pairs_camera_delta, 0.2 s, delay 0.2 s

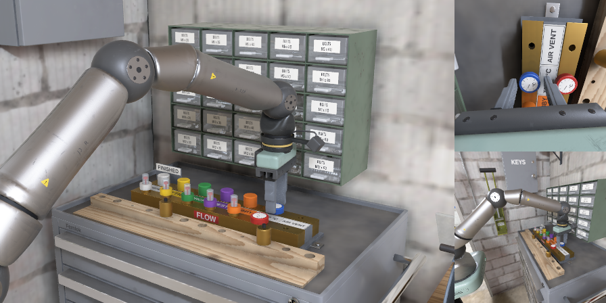R 104 109 1203, 0 96 29, -45 26 -85, 46. Camera 493, 0 -96 -28

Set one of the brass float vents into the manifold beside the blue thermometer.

position x=-10 y=-10 z=-45 rotation rx=+0.0 ry=-11.2 rz=-3.3 grip=-3
